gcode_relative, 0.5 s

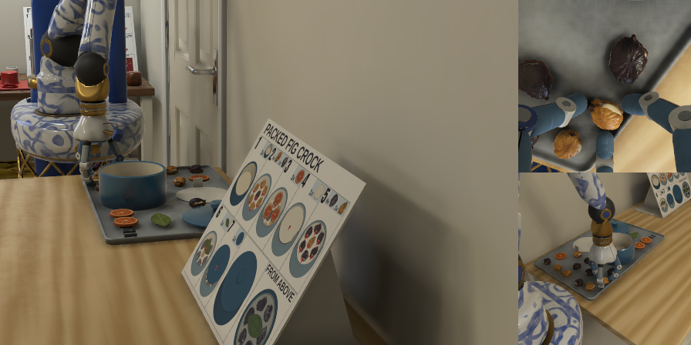R 390 40 823, -1 0 -100, 0 -100 0, 38, tips 0 -27 147, 23 14 146, -23 14 146. Base. Camera 2337 -142 1341, -93 27 -25, 28 96 1

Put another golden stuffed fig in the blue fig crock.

G91 G1 X-0.2 Y0.0 Z-0.4 A0.0 B0.0 C0.0 S23.0
M100 (thumb) 0.0 8.3 0.0
M100 (index) -5.6 -3.5 0.1
M100 (middle) 5.6 -4.1 0.1
